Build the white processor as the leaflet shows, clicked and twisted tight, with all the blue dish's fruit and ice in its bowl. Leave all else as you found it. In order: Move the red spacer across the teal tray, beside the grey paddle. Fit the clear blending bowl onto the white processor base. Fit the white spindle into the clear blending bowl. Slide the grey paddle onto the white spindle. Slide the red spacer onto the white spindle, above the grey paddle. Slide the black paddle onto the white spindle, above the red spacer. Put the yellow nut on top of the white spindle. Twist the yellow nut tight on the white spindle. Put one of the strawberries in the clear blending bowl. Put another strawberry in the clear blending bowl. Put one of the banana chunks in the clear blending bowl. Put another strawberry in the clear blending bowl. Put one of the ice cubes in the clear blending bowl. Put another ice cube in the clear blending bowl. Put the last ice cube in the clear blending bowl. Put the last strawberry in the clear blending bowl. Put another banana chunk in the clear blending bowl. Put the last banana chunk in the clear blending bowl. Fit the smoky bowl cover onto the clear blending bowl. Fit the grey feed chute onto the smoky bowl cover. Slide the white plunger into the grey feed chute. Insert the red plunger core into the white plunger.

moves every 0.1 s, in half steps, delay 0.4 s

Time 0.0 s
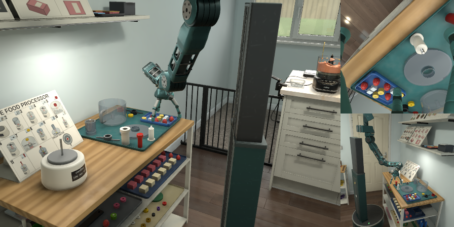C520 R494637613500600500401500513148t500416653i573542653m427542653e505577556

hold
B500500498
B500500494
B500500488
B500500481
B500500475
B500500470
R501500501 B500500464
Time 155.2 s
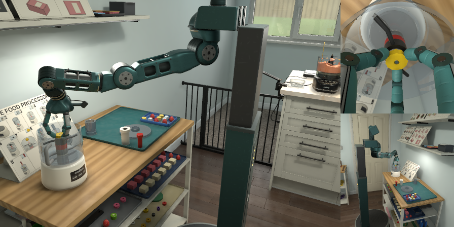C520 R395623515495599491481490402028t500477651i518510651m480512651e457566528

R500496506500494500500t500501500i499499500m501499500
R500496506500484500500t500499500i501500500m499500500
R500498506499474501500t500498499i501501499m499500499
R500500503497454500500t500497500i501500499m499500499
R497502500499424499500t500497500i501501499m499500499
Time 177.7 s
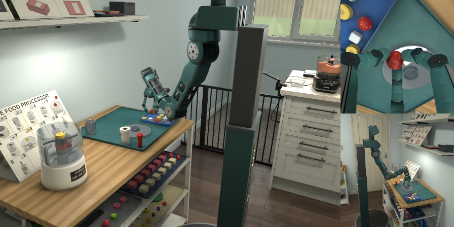C520 R472644647500600501479501402022t500478652i514508651m482510652e507621588

R415448426499468501500
R417448424499468501500
R415448423500468500500
R415448423500466500500
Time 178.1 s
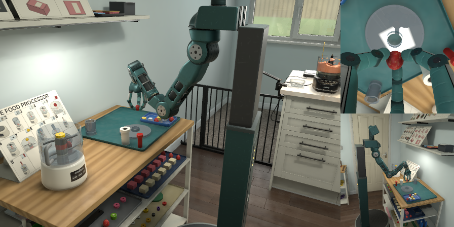C520 R453633630500600500504500400022t500478651i514508651m483510652e496618584

R417450422499466501500
R420452419499466501500
R424454412499466501500
R429458405499466501500
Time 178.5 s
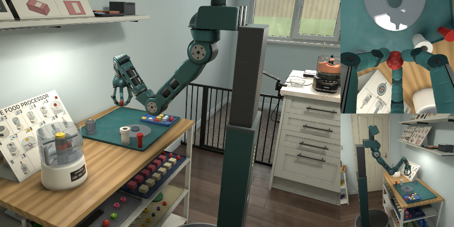C520 R435622614500600501528500404022t500478651i514508651m483510652e482611579

R435464400499464501500
R442468396500462500500
R451474390500462500500
R459480385499462501500
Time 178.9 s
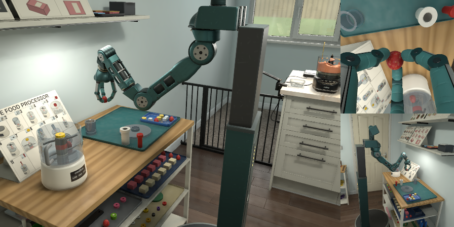C520 R417612595500600500552500414022t500478651i514508651m483510652e471602571

R470488381499464501500
R478494379499464501500
R487502376499464501500
R495508377499464501500
